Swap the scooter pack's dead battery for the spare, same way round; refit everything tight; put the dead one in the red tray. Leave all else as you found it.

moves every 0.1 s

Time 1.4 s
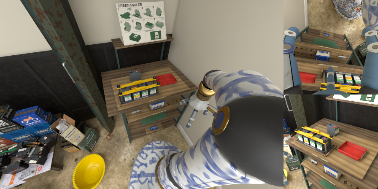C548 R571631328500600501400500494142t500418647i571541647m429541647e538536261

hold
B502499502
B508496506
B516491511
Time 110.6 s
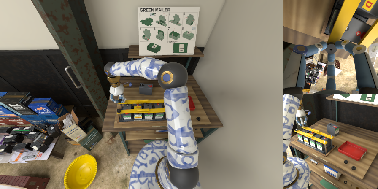C548 R461643361500600500501500400021t500482645i517509645m485510645e526558317

R501498500499443500500
R501498500500447500500
R501496500500466500500
R501493500500487500500
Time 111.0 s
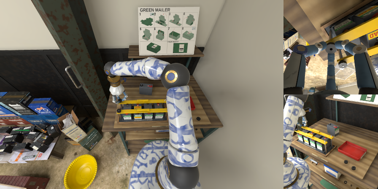C548 R461642361500600500558500418021t500482645i517509646m485510645e530561321

R501490500
R501488500i483491491m515494493
R500490500t500508497i485493493m511495495
R499493500t500506497i488495494m509497496e501501501
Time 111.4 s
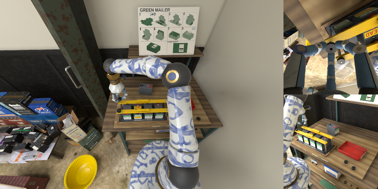C548 R461638361500600501558500419021t500481645i518509646m485510645e530560320

Ri487495494
hold
hold
R502495510500509500500
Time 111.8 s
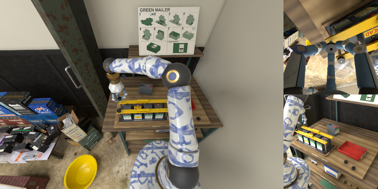C548 R461638361500600500558500419021t500482645i518510646m485510645e530560320

R503492522500520500500
R505496533500536500500
R505504537500549500500i486493493m510496495
R505516536501556500500t501508497i484492492m512495494
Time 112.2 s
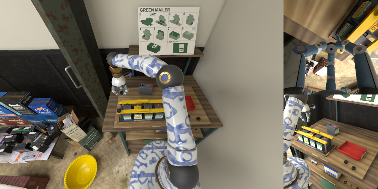C548 R463637375500600500503500400021t500482645i517510646m485510645e526564323

R504526532501557500500t501509496i482492491m514494493
R504531529501557500500t501510496i482491490m515493492
R504533528501558500500
R504533527501558499500t501509496
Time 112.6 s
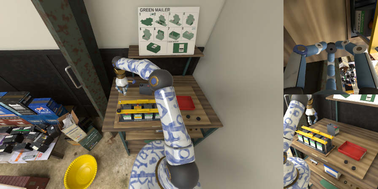C548 R464649386500600500436500423021t500482645i517510646m485509645e520572328

R504532527501557499500
R504532527501557500500
R504533526501555500500
R503533522501545500500
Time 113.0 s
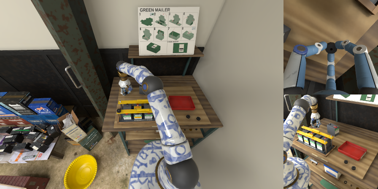C548 R465662397500600499400500495021t500482645i517510645m485509645e513584333

R502530516501532500500
R501521508501517500500
R501512503
R500505501t501505498i486494493m509497496
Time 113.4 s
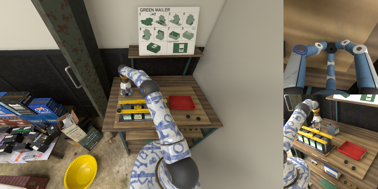C548 R466672402500600500403500525021t500482645i517510646m485509645e510592336

Rt501505498
R500500500t501505498
Rt501505498
Rt501504498i489495495m507498497
Rt500501499i496498498m503499499
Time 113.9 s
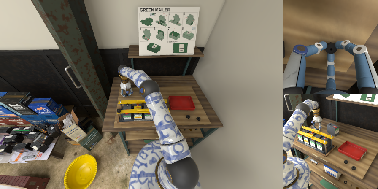C548 R466673402500600500403500525022t500481646i517510645m484509645e510592336

Rt500499500i501500500m500501500
Rt500499500i501501500m499501500
Rt500498500i501501500m499501500
Rt500498500i501501500m498501500
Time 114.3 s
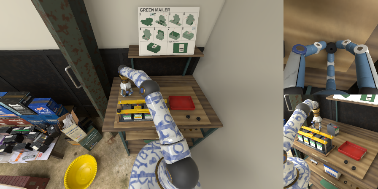C548 R466673402500600500403500525026t500479646i519511646m483510646e510592336

Rt500497500i502501500m498501500
Rm498501500
Rt500498500i502501500m497502500
Rt500498501
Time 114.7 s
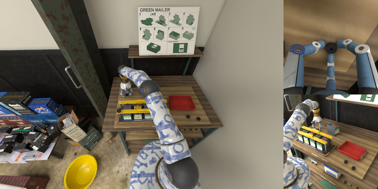C548 R466673402500600500403500525032t500476646i521512646m480512646e510592336

Rt500498501m498501501
R500499500i501501501
R500497500
R500490499500501500500m499500500
R500481497500504500500
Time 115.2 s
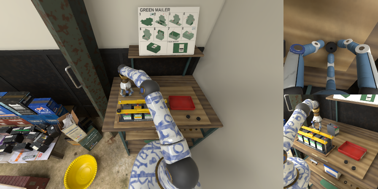C548 R466672402500600500403500525035t500475647i522513647m478513647e510591335

R500471491500519500500
R499464483500537500500e505469487
R498463476500550500500
R498466472500556500500
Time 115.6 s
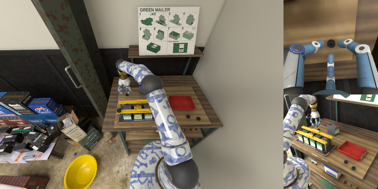C548 R465657395500600500424500565035t500475647i522513647m478513646e512579330

R498468470500559499500
R498468470500559499500
R498468470500559500500
R498469470500559500500
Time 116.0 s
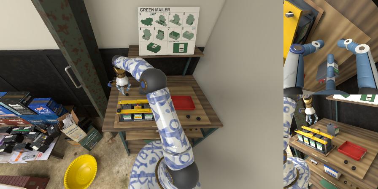C548 R465644383500600501499499600035t500475647i522513647m478513646e511564318

R497474467500559500500
R496480463500559500500
R497487459500559500500
R497494458499559500500
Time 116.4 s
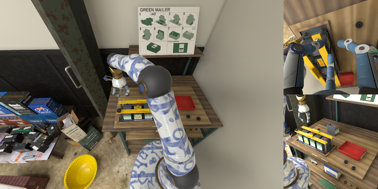C548 R464635368500600501575499566035t500475647i522513647m478513646e511553303

R497498458499559500500
R497499457500558499500
R496499456500552499500
R496501458500544500500
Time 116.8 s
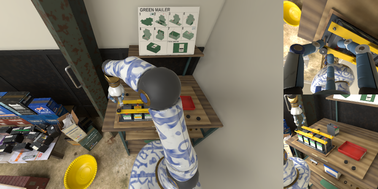C548 R463635350500600501600500491035t500475647i522513647m478513646e511545290

R498506471499526500500
R499508484499510500500
R499506494
hold
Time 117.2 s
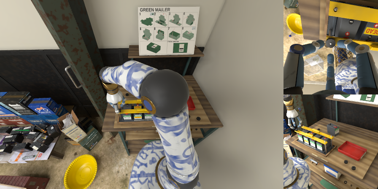C548 R462637341500600500595500468035t500475647i522513647m478513646e513543285

hold
hold
R500507500
R501514500
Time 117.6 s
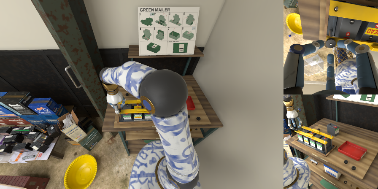C548 R462639341500600500595500468035t500475647i522513647m478513646e512544285

R501516500
R500513501
R500508500
R500504500
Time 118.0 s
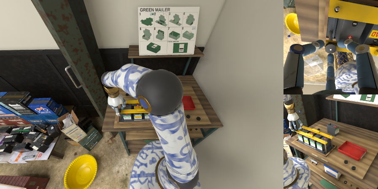C548 R462644341500600500595500468035t500475647i522513647m478513646e511545287

R500502500
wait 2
Rt500503500i498498500m502499500
R500500500500498500500t500505500i496497500m504498500
R500500500500497500500t500505500i496497500m504498500
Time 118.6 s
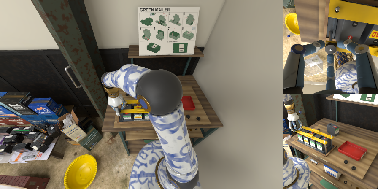C548 R462644341500600500595500468033t500476647i521513647m478512646e510545287

R500500500500492500500t500505500i496497500m504498500
R500500500500472500500t500501500i499499500m502499500
R500500500500452500500t500504498i495497497m505497497
R500500500499441500500t500509496i489493494m512493494
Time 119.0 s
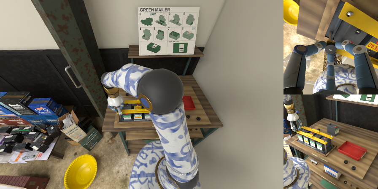C548 R462644341500600500600500507024t500480647i517510646m482510646e511545288

R501500500499439500500t500514493i483490490m518491490
R501500500499438500500i485491492
R501499500500438500500m517492492
R501499500499439501500i486493493m516492492
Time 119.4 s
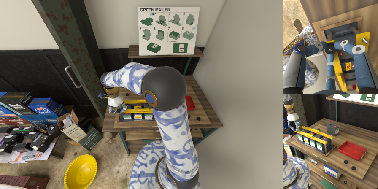C548 R462644341501600500566500575021t500482646i515508645m483509646e514545290

R501499500499438500500
R501499501499439500500i485493492
R501499501500438500500
R501499501499438501500
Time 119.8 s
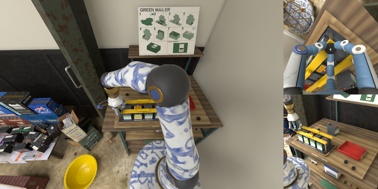C548 R462644341500600500473500596021t500481646i516508645m483509646e516545293

R501499501499438500500
R501500501500439500500e509502510
R501499501500439500500
R500499502499439500500
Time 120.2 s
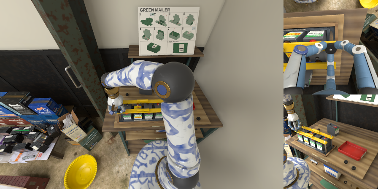C548 R462644341500600501408500540021t500482646i516508645m483510646e520546296

R500500502499438500500
R500500502499438500500
R500499501500439500500
R499499501500439500500i484494492m515490492
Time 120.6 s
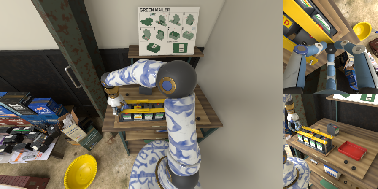C548 R462644341500600500411501454021t500482646i516508645m484510646e523547300

R499500501499438500500
R499500501499438500500
R499500501499438501500
R499500501500438501500
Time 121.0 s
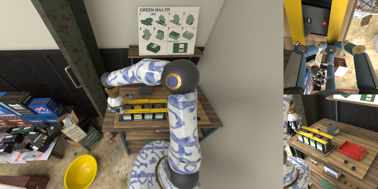C548 R462644341500600500481500402021t500482646i516509645m483509646e527549305

R499500500500438500500
R499500500500438500500
R499500500499443500500
R499500500499463500500
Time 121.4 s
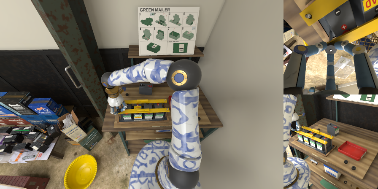C548 R462644341500600500563500422021t500482645i515509645m483509646e531552310

R500500500500486500500
hold
hold
R500500499500501500500t500509496i489494495m513493494
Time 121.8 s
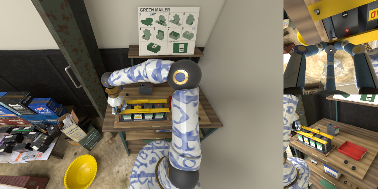C548 R462644341500600500572500431021t500482645i515509645m483509646e532553311

R500500499500506500500t500503499i496498498m504497498
R500500499500526500500t500499500i500501500m499500500
R500500500500548500500t500499500i501501500m499500500
R500500500501560500500t500499500i501502500m498501500
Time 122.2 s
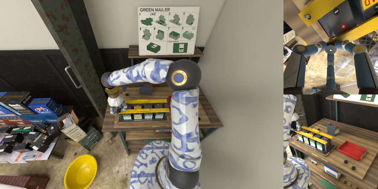C548 R462644341500600500543500410024t500480646i518509646m482510646e530551308

R500500500501562500500t500498500i501502500m498501500
R499500500501561500500t500497500i501502500m497501500
R500499500500562500500
R500499500500562500500
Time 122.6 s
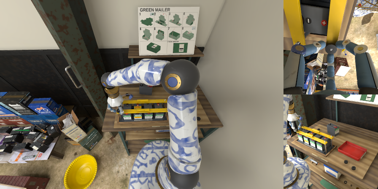C548 R462644341500600500456500410030t500478646i519511646m479512646e526548302

R500500500500562500500i501501500
R500500500501561499500t500499500
R500500500501562499500t500498500i502501500
R500499500501562500500m499501500
